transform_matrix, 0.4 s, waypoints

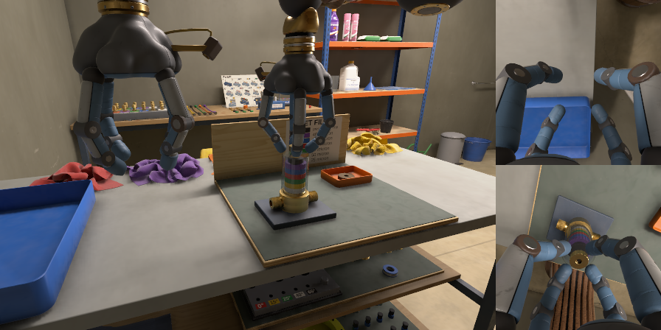R 645 44 173, 0 0 -100, -60 -80 0, 38, tips 0 -29 179, 28 0 179, 0 29 179, -28 0 179. L 622 357 213, 0 0 -100, -87 -49 0, 70, tips 0 45 179, 45 0 179, 0 -45 178, -44 0 179. Camera 202 439 331, 80 -50 -33, -53 -85 -2
right matrix: 0.800 -0.600 -0.005 0.645 -0.600 -0.800 -0.002 0.044 -0.003 0.005 -1.000 0.173; gripper: 0.038; thumb: 0.000 -0.029 0.179; index: 0.028 0.000 0.179; middle: 0.000 0.029 0.179; ring: -0.028 0.000 0.179
left matrix: 0.489 -0.872 0.002 0.622 -0.872 -0.489 0.004 0.357 -0.002 -0.004 -1.000 0.213; gripper: 0.070; thumb: 0.000 0.045 0.179; index: 0.045 0.000 0.179; middle: 0.000 -0.045 0.178; ring: -0.044 0.000 0.179

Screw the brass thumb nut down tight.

right matrix: 0.656 -0.755 -0.001 0.645 -0.755 -0.656 0.004 0.044 -0.004 -0.002 -1.000 0.174; gripper: 0.016; thumb: 0.000 -0.019 0.178; index: 0.019 0.000 0.178; middle: 0.000 0.020 0.178; ring: -0.018 -0.001 0.178
left matrix: 0.489 -0.872 0.002 0.622 -0.872 -0.489 0.005 0.357 -0.003 -0.004 -1.000 0.213; thumb: 0.000 0.044 0.179; index: 0.044 0.000 0.179
